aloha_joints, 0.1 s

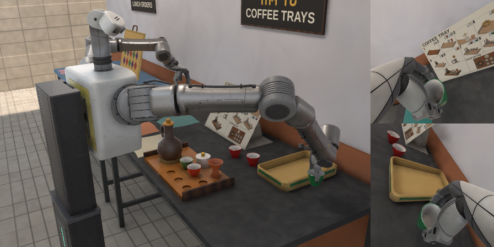R joints 82 64 -130 71 12 25 82, 714 -402 111, 1 -1 -100, 72 69 0, 50, tips 13 16 134, 26 82 136, 7 83 135, -11 46 60. L joints 70 88 -68 98 -106 58 -134, 638 426 303, 1 0 -100, -98 -21 0, 49, tips 13 -17 134, 26 -82 136, 7 -83 135, -11 -47 60. Torso joints 785. Base. Camera -377 -1197 828, 50 79 -36, 84 -55 -4
[1.226, 1.541, -1.191, 1.705, -1.853, 1.009, -2.339, 0.47, 0.013, -0.017, 0.134, 0.026, -0.082, 0.136, 0.007, -0.083, 0.135, -0.011, -0.047, 0.060, 1.434, 1.124, -2.271, 1.242, 0.206, 0.439, 1.429, 0.48, 0.013, 0.016, 0.134, 0.026, 0.082, 0.136, 0.007, 0.083, 0.135, -0.011, 0.046, 0.060, 0.785, 0.000, 0.000, 0.000]

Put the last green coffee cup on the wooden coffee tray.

[1.227, 1.541, -1.191, 1.705, -1.853, 1.010, -2.340, 0.33, 0.013, -0.027, 0.133, 0.025, -0.078, 0.135, 0.007, -0.077, 0.134, -0.011, -0.047, 0.060, 1.502, 1.187, -2.252, 1.318, 0.037, 0.496, 1.502, 0.34, 0.014, 0.025, 0.133, 0.026, 0.078, 0.135, 0.007, 0.078, 0.134, -0.011, 0.046, 0.061, 0.785, 0.000, 0.000, 0.000]
